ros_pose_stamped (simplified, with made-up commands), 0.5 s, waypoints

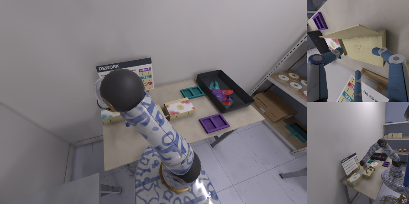R 418 91 152, 6 -62 -78, 66 61 -44, 80, tips 0 -48 147, 41 24 147, -41 24 147. Base. Camera 13 130 774, 60 -18 -78, -29 -96 0
pose: {position: {x: 0.4177, y: 0.0912, z: 0.1517}, orientation: {x: 0.323, y: 0.887, z: -0.297, w: 0.140}}
gripper: {position: 0.0796}
thumb: {thumb_x: 0.0000, thumb_y: -0.0483, thumb_z: 0.1471}
index: {index_x: 0.0411, index_y: 0.0237, index_z: 0.1471}
middle: {middle_x: -0.0414, middle_y: 0.0237, middle_z: 0.1468}
base: {forward: 0.0000, left: 0.0000, turn_left: 0.000}

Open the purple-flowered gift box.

pose: {position: {x: 0.4264, y: 0.1191, z: 0.1429}, orientation: {x: 0.230, y: 0.909, z: -0.288, w: 0.195}}
gripper: {position: 0.0801}
thumb: {thumb_x: 0.0000, thumb_y: -0.0485, thumb_z: 0.1471}
index: {index_x: 0.0405, index_y: 0.0235, index_z: 0.1471}
middle: {middle_x: -0.0417, middle_y: 0.0238, middle_z: 0.1468}
base: {forward: 0.0001, left: 0.0002, turn_left: 0.000}
